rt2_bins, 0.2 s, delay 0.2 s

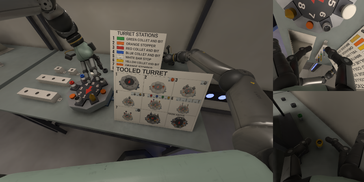R 852 -257 58, 64 63 -45, 70 -71 0, 38, tips 0 -29 145, 23 102 129, 0 27 146, -23 102 129. L 551 157 199, -2 -32 -95, 100 -2 -2, 36, tips 0 27 145, 23 -102 129, 0 -26 146, -23 -103 129. Base. Head -5 50. Camera 132 -7 505, 64 -5 -77, -9 -100 0

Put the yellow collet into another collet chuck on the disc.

0 130 129 117 128 128 138 189 128 129 128 128 128 127 128 128 128 128 129 127 128 128 128 128 128 128 183 128 128 128 128 128 128 128 128 128 128 128 128 128 128 128 128 128
